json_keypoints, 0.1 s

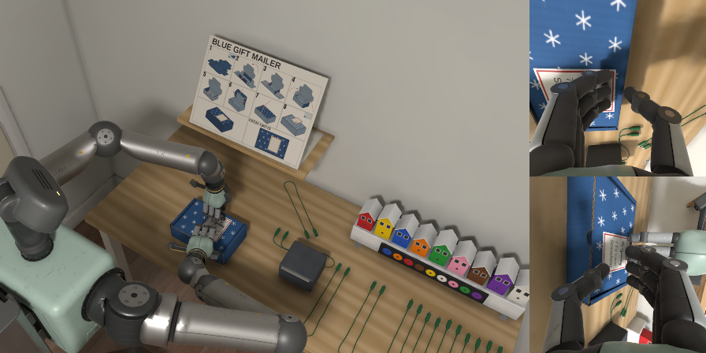R 482 -116 895, 76 38 -52, 50 16 85, 21, tips 0 -20 145, 23 19 146, 0 18 147, -23 19 146. L 608 -84 867, 12 0 -99, 99 2 12, 16, tips 0 17 145, 23 -16 146, 0 -16 146, -23 -16 147. Base. Camera -225 -721 2243, 57 32 -75, 52 -85 3
{"right": {"points": [390.6, -161.9, 958.2, 471.7, -119.7, 877.9, 492.3, -113.1, 912.5], "thumb": [0.0, -20.1, 144.7], "index": [23.0, 18.6, 146.2], "middle": [0.0, 18.3, 146.6], "ring": [-23.0, 18.8, 146.4]}, "left": {"points": [594.3, -83.0, 985.9, 625.9, -83.2, 868.8, 590.4, -83.9, 864.7], "thumb": [0.0, 17.1, 144.6], "index": [23.0, -16.2, 146.4], "middle": [0.0, -16.4, 146.5], "ring": [-23.0, -15.6, 146.6]}, "base": [0.0, 0.0, 0.000]}

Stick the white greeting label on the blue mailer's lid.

{"right": {"points": [407.2, -187.9, 967.9, 476.4, -139.5, 880.2, 497.0, -126.4, 913.3], "thumb": [0.0, -19.8, 144.6], "index": [23.0, 18.8, 146.1], "middle": [0.0, 18.5, 146.6], "ring": [-23.0, 19.0, 146.3]}, "left": {"points": [596.2, -81.5, 978.0, 628.9, -81.2, 861.2, 593.6, -81.9, 856.7], "thumb": [0.0, 17.6, 144.7], "index": [23.0, -16.3, 147.3], "middle": [0.0, -15.8, 147.0], "ring": [-23.0, -15.6, 147.0]}, "base": [0.1, -0.2, 0.000]}
